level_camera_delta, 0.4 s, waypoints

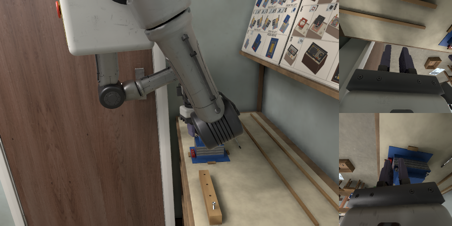R 73 407 891, 0 100 0, 92 0 38, 15. L 62 372 1074, 0 100 0, 2 0 -100, 22. Base. Camera 489, -2 34 94, 100 5 0

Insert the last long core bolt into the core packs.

R499469470500488500506 L500500500 B500500500
